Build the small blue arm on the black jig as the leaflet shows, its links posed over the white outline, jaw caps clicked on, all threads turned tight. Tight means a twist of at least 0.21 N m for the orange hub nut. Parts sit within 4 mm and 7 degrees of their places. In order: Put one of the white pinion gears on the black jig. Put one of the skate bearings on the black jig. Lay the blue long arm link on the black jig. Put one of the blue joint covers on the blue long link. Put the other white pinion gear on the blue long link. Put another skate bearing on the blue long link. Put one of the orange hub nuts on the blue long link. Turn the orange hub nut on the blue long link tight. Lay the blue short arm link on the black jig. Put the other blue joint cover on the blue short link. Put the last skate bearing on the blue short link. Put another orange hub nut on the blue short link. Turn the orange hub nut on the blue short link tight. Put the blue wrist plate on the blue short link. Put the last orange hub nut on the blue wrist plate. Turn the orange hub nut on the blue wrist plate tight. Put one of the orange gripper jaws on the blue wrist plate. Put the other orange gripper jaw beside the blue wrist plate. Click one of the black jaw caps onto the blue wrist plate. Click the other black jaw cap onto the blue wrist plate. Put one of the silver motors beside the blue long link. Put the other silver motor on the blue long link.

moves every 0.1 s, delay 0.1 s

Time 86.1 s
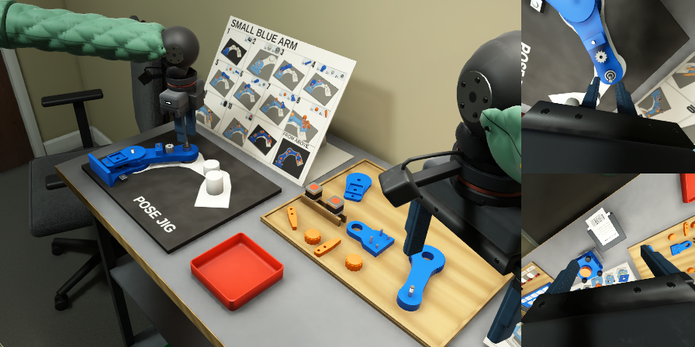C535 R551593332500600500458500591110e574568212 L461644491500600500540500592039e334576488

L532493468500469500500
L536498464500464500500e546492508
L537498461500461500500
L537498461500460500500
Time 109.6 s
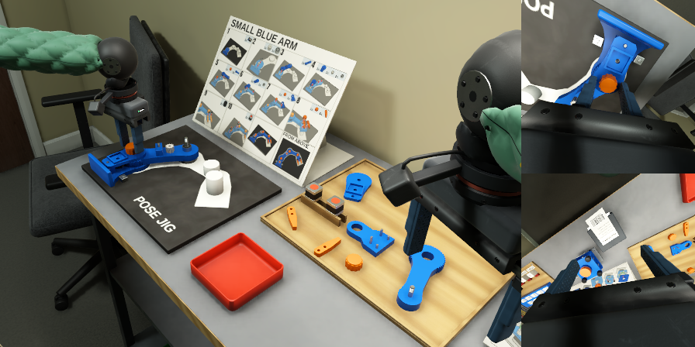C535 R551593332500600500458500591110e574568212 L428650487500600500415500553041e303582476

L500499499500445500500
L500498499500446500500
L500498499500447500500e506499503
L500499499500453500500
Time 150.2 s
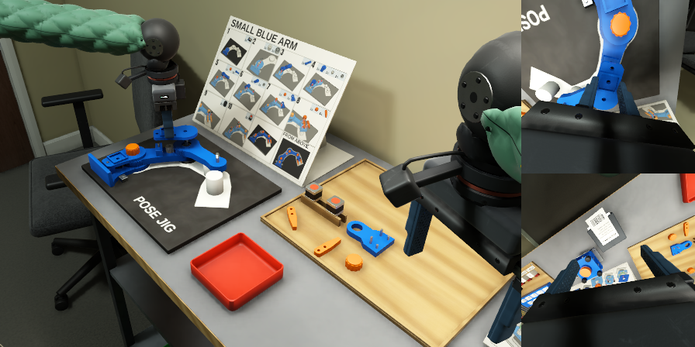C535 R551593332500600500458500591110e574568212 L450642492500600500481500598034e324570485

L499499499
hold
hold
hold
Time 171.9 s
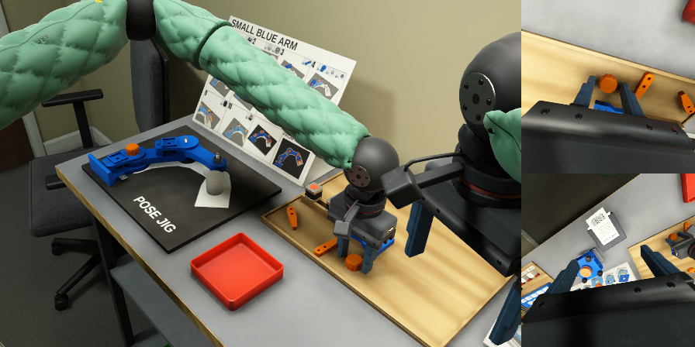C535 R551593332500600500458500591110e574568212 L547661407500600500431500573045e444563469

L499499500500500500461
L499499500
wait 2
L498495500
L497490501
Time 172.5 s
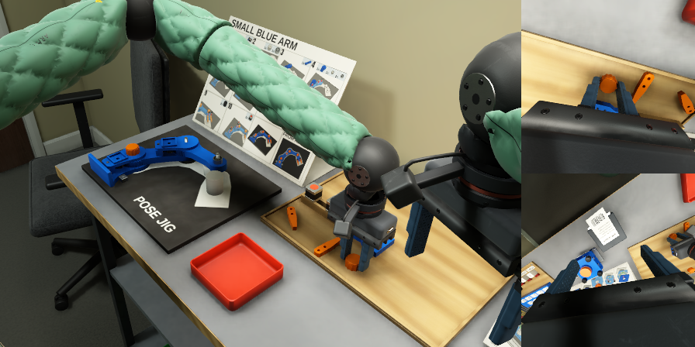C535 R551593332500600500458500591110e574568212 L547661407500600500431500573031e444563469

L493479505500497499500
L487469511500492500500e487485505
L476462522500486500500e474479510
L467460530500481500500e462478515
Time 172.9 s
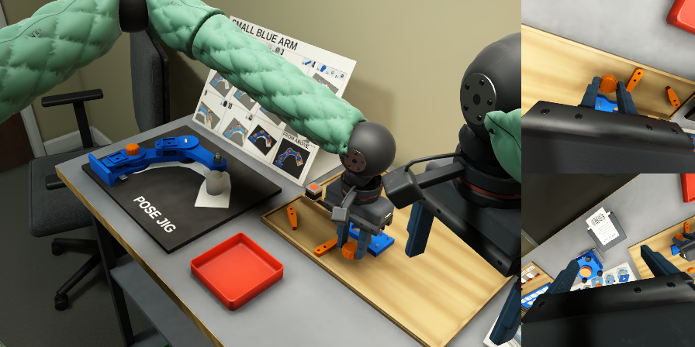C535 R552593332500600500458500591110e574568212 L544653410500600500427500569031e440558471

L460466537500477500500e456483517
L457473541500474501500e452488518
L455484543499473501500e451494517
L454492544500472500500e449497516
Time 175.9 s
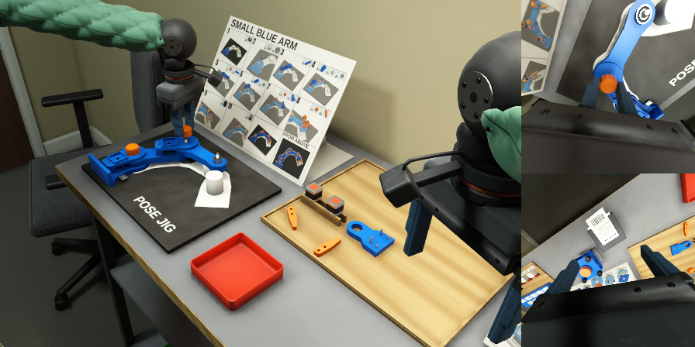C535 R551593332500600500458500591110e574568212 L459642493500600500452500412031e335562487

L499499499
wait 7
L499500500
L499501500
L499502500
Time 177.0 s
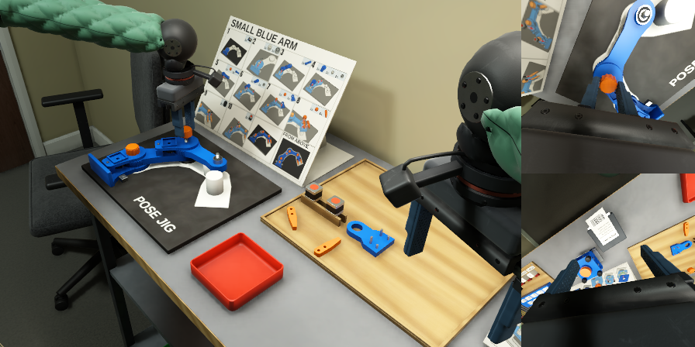C535 R551593332500600500458500591110e574568212 L459643493500600500452500412031e335562487

L499503499
L499504499
L499504499
L499503499
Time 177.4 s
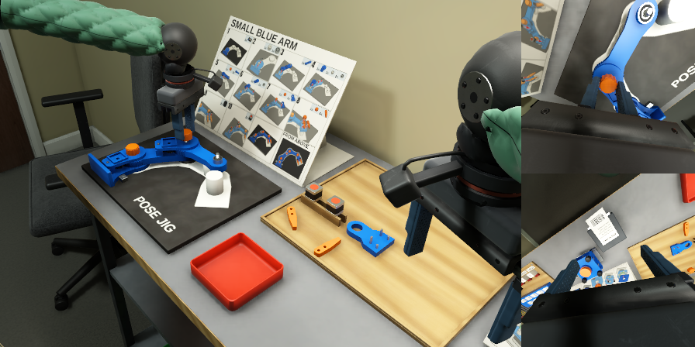C535 R551593332500600500458500591110e574568212 L459645493500600500452500412031e335562487

L499503499
L499502499
hold
hold
L499500499500513501500
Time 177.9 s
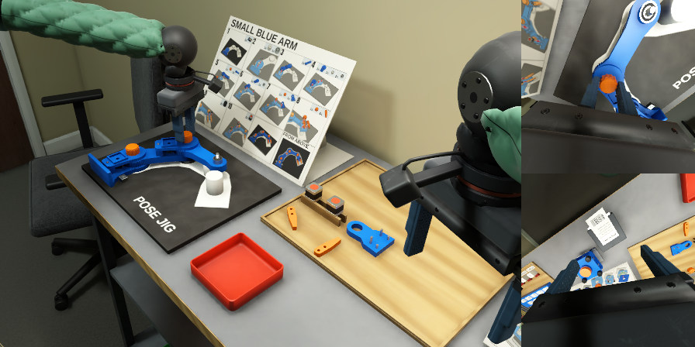C535 R551593332500600500458500591110e574568212 L459646493500600500452500412031e335563487

L499500499500528501500e508499502
L499500499500541500500
L499500499500551500500e506502502
L499500499500555500500
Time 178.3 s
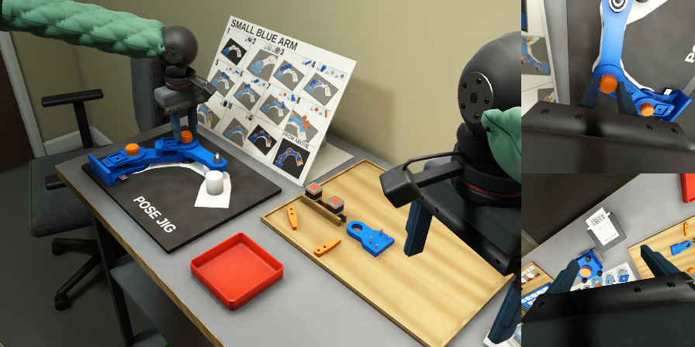C535 R551593332500600500458500591110e574568212 L459646493500600500417500445031e335563487

L499500499500554500500e507502502
L499500499500555500500
L499500499500556500500e507502502
L499500499500556500500
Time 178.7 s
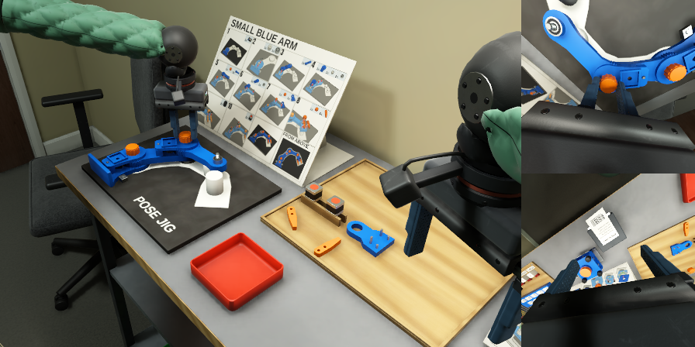C535 R551593332500600500458500591110e574568212 L459646493500600500403500525031e335564487

L499500499500554500500e507503502
L499500499500554501500
L499500499500555501500e505501502
L499500499500555500500
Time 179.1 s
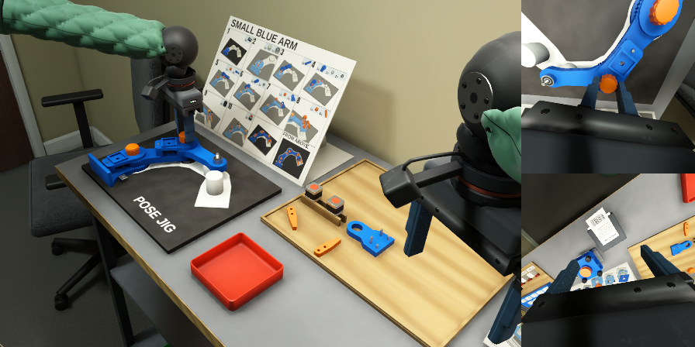C535 R551593332500600500458500591110e574568212 L459646493500600500453500588031e335566487

L499500499500555500500e506502502
L498500499500555500500
L498500499500555500500e506502502
L499500499500556501500
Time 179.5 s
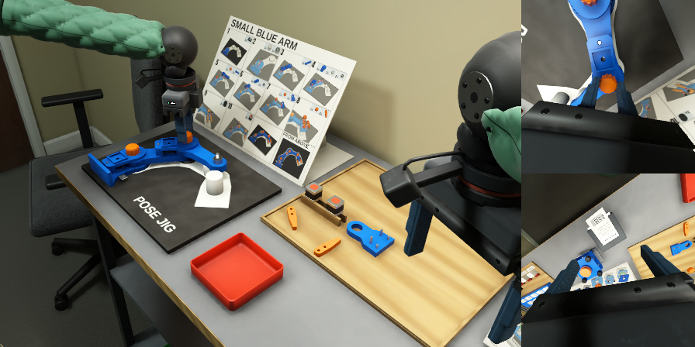C535 R551593332500600500458500591110e574568212 L459646493500600500533500594031e335567487

L499501499500555500500e507501502
L499501499500555500500
L499501500500554500500e506502502
L499501500500554500500
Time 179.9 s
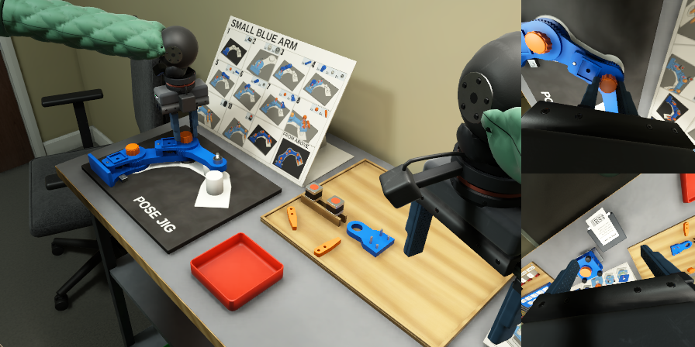C535 R551593332500600500458500591110e574568212 L459646493500600500592500539031e335567488

L499501500500555500500
L499501500500554500500e507503502
L499501500500555500500
L499501500500555500500e507501502
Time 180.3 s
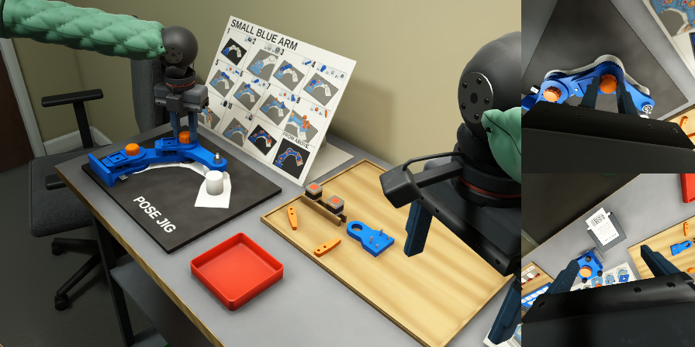C535 R551593332500600500458500591110e574568212 L459646493500600500595500468031e334568488

L499501500500549500500
L499501499501542500500
L499501499501530500500e506499501
L499500499500519500510
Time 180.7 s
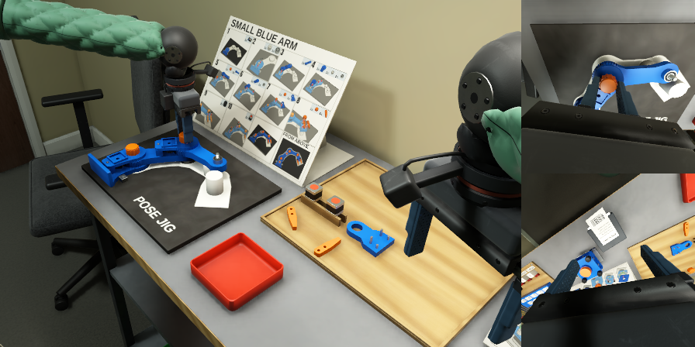C535 R551593332500600500458500591110e574568212 L459646493500600500542500409031e334569488

L499500499500510500500
hold
hold
L500498500500498500500
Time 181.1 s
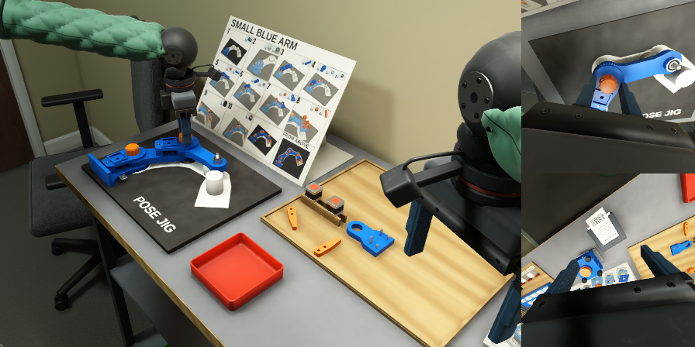C535 R551593332500600500458500591110e574568212 L459647493500600500530500405041e334569488

L500497499500488500500
L500497498500476500500
L499497499500462500500e508499502
L499498499500451500500
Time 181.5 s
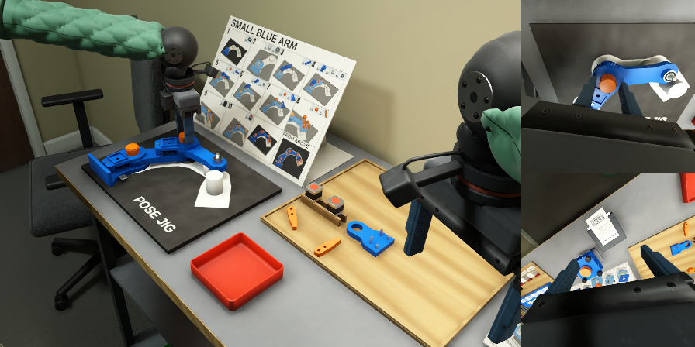C535 R551593332500600500458500591110e574568212 L459646493500600500554500416041e334569488

L499498499501447500500e507496501
L499499499500445500500
L500498500500446500500e508499502
L499499500500447500500e508498502
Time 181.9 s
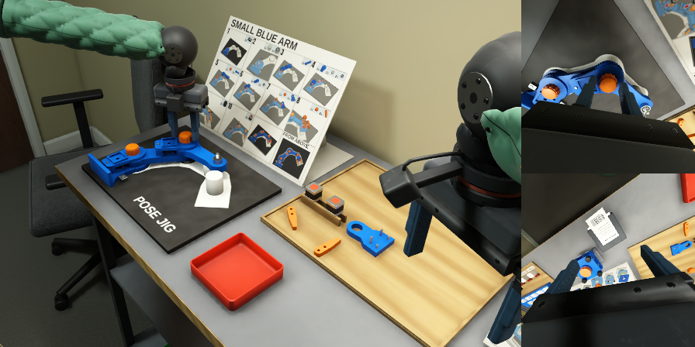C535 R551593332500600500458500591110e574569212 L459646493500600500598500482041e334568487

L499499499500446500500
L499499499500445500500e507496501
L499498499501446500500
L500498499501446500500
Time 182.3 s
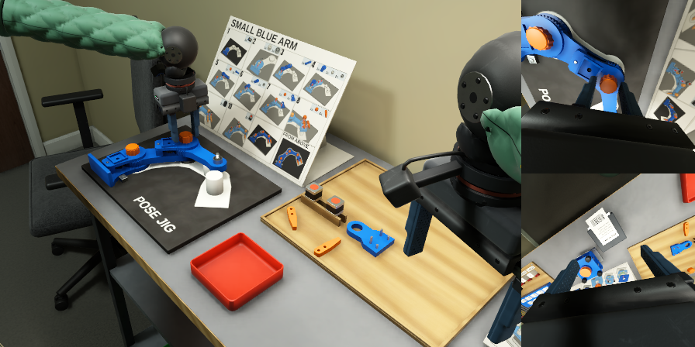C535 R551593332500600500458500591110e574568212 L459646493500600500580500560041e335567487

L499499499500445500500e508499502
L499499499500446499500
L499498499500445499500e506496501
L499499500500446500500
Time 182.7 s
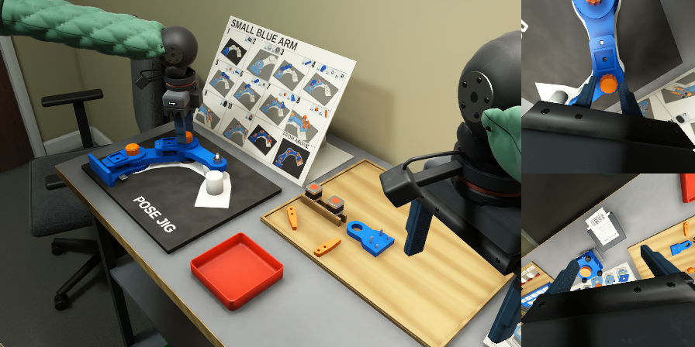C535 R551593332500600500458500591110e574568212 L459646493500600500508500600041e334567487

L500498500500446500500e507496501
L499499499500445500500
L499498499500445500500e505497501
L499498499500446500500
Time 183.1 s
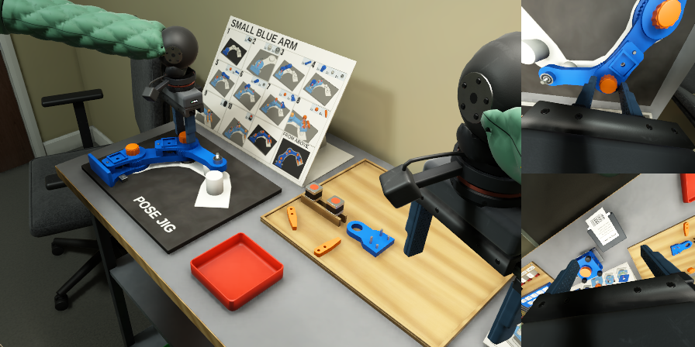C535 R551593332500600500458500591110e574569212 L459646493500600500432499573041e335565487

L499498499500446500500e508498502
L499499499500445499500
L500499500501446499500e505496501
L499499500500447500500
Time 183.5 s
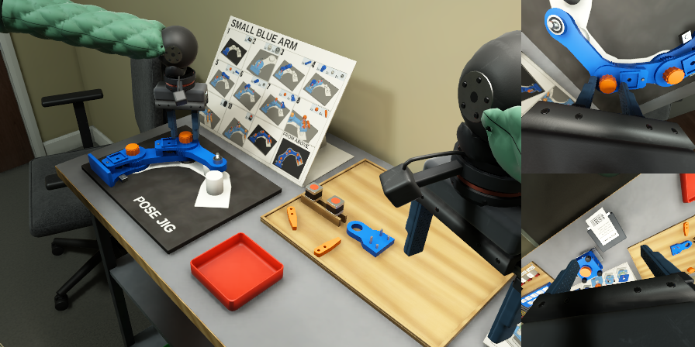C535 R551593332500600500458500591110e574568212 L459646493500600500400500499041e335564487

L500498499500452500500e506496501
L499499499500460500500
L499498499500471500500
L499498499500482500460
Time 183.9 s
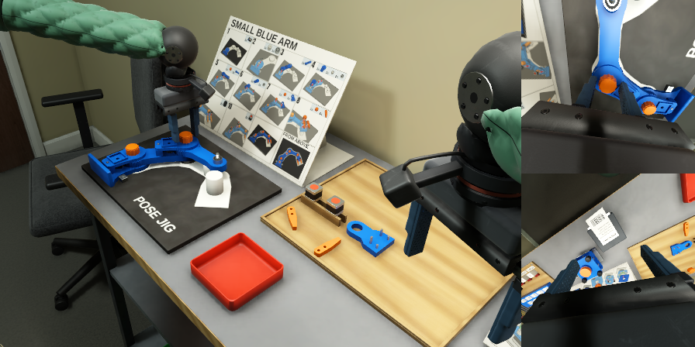C535 R551593332500600500458500591110e574568212 L459646493500600500423500436041e335563487

L499499499500491500500
L500499499500495500500
hold
hold
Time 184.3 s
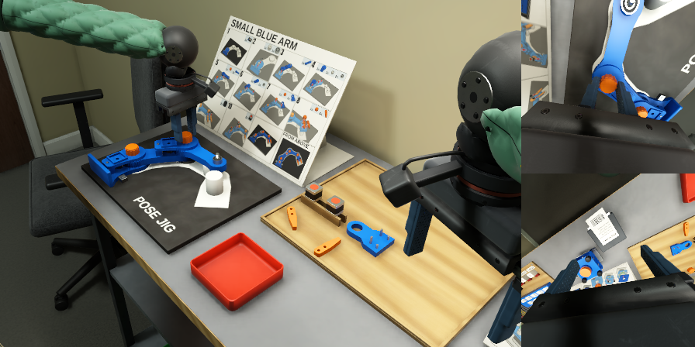C535 R551593332500600500458500591110e574568212 L459646493499600500433500426030e335563487

L499499499
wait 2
L499499499500513500500e507499502
L499499499500528500500
L499499499500541500500e507501502
L499499499500550500500
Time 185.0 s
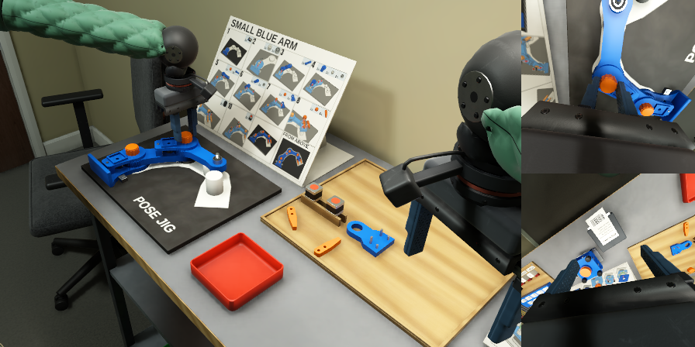C535 R551593332500600500458500591110e574568212 L459646493500600500419500441030e335563487

L499499499500553500500e507503502
L499499499500554500500
L499499499500555500500e507502502
L499499499500554500500
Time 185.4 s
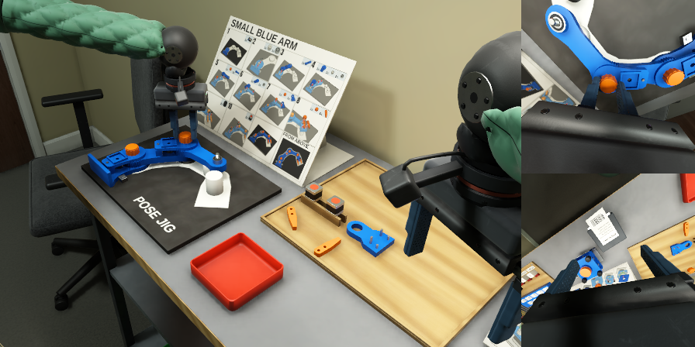C535 R551593332500600500458500591110e574568212 L459646493500600501401500517030e335565487

L499499499500555500500e508502502
L499499499500554500500
L499499499500554500500e508502502
L499499499500555501500
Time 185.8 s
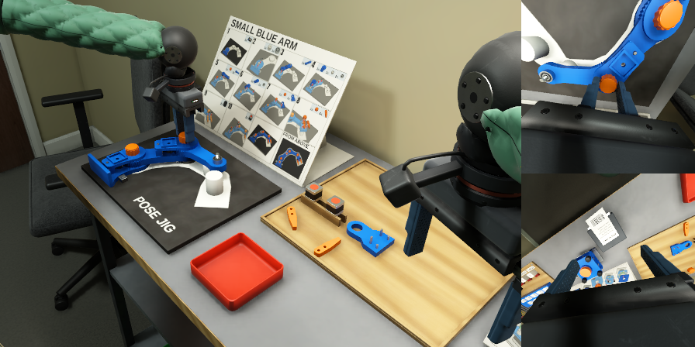C535 R551593332500600500458500591110e574568212 L459646493500600501446500584030e334566487

L500499499500556501500e506500502
L500499499500555500500
L499499499500556500500e507502502
L499499499500555500500
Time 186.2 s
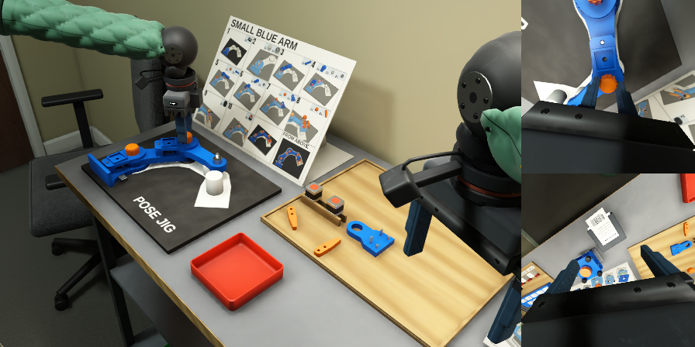C535 R551593332500600500458500591110e574568212 L459646493500600500526500596030e334567487

L499499499500554500500e507501502
L499499499500555500500
L499499499500555501500e507501502
L499499499500555501500
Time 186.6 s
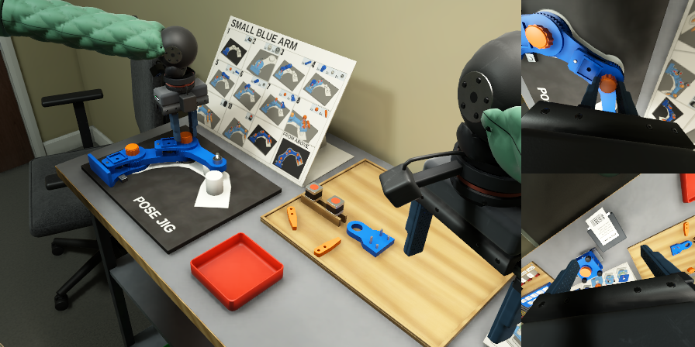C535 R551593332500600500458500591110e574568212 L459646493500600500589500545030e334567487

L500499499500555500500e507501502
L499499499500554500500
L499499499500555500500e507501502
L499499499500554501500
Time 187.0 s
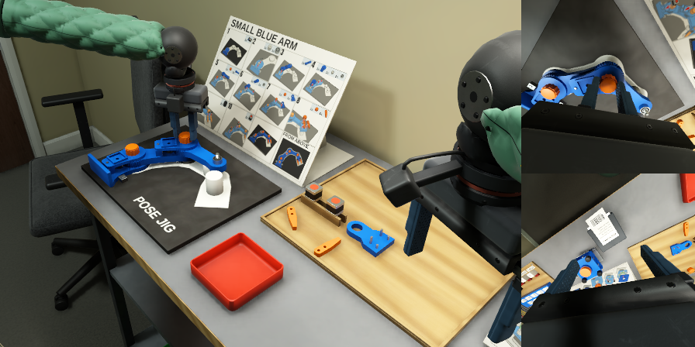C535 R551593332500600500458500591110e574568212 L459646493500600500593500464030e334568488

L499499499500548501500
L499499499500540500500e508502502
L499499499500529500500
L499499499500517500510
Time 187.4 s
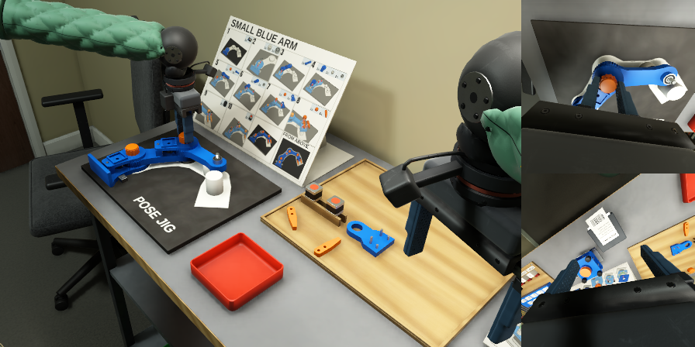C535 R551593332500600500458500591110e574568212 L459646493500600500545500411030e334569488

L499499499500508500500
hold
hold
L500498499500498500500
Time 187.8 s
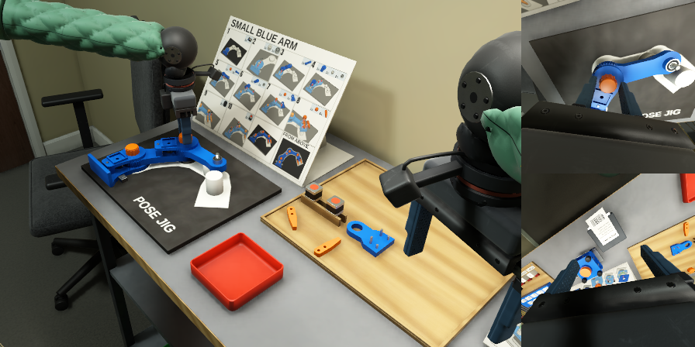C535 R551593332500600500458500591110e574568212 L459647493500600500530500405040e334569488

L500498499500487500500
L499499499500474500500e506496501
L499499500500460500500
L500498500500451500500
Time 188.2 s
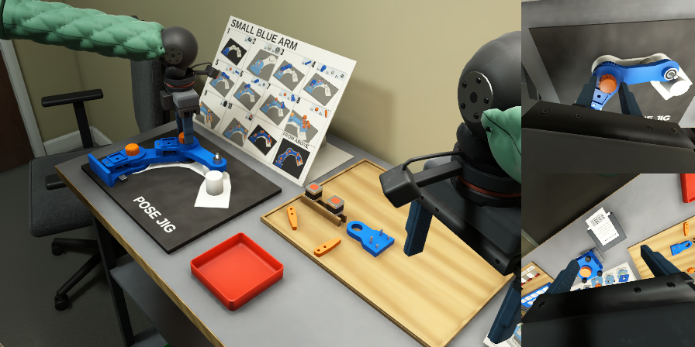C535 R551593332500600500458500591110e574568212 L459647493500600500549500413040e334569488

L499498499500447500500e508498502
L499498499501447500500
L500498499501446500500e507498502
L499499499500445500500e507497501
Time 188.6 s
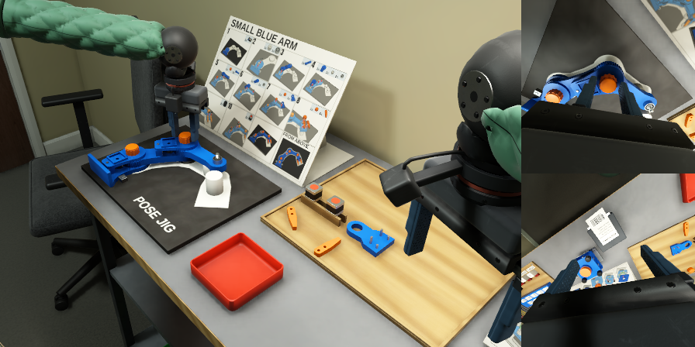C535 R551593332500600500458500591110e574568212 L459646493500600500596500473040e334568488

L499498499500446500500
L499499499500445500500e505497501
L500499499500445500500
L500498500500446500500e507498502
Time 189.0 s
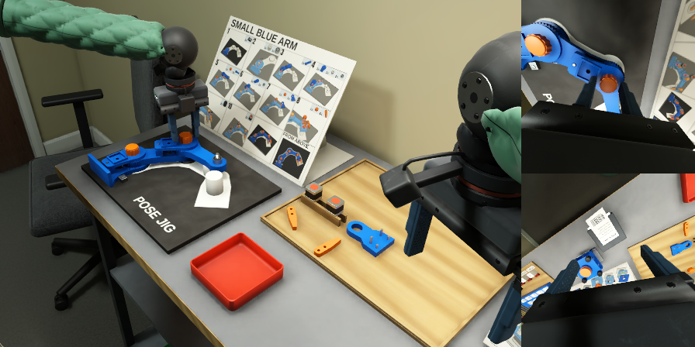C535 R551593332500600500458500591110e574568212 L459647493500600500584500554040e335567487

L499499500500446500500
L499499499500446500500e505496501
L499499499500445500500
L499498499501446500500
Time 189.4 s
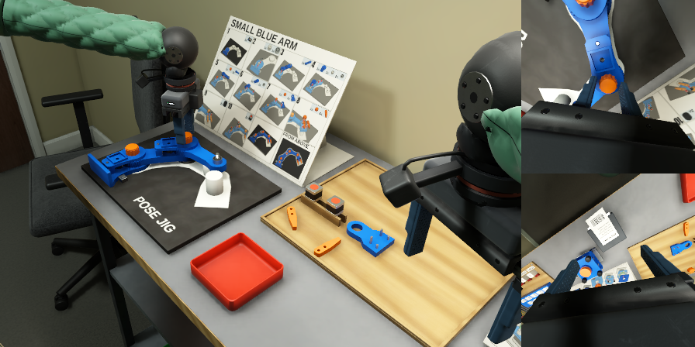C535 R551593332500600500458500591110e574568212 L459647493500600500517500599040e335566487

L499498499501445500500e505497501
L499498499500446499500
L500498499500446499500e506496501
L499499499500446500500
